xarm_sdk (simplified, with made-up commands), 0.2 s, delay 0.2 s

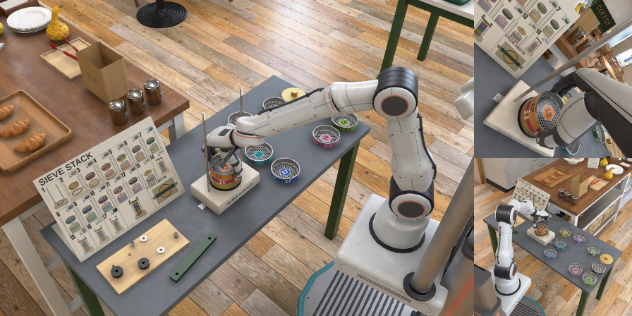R 644 89 125, -3 -17 -98, 98 -20 0, 98, tips 21 7 177, 34 126 178, 9 127 178, -15 61 80, -31 60 72. Base. Camera 7 1006 1303, 38 -59 -72, -84 -54 0
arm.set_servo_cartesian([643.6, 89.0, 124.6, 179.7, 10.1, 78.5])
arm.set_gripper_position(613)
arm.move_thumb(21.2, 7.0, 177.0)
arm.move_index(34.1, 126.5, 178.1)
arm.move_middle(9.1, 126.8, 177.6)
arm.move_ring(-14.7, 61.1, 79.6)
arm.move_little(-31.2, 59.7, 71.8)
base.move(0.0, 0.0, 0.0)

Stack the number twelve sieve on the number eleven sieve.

arm.set_servo_cartesian([644.0, 89.2, 124.5, 179.7, 10.1, 79.0])
arm.set_gripper_position(602)
arm.move_thumb(21.5, 6.4, 177.0)
arm.move_ring(-14.7, 60.9, 79.7)
arm.move_little(-30.4, 58.9, 72.1)
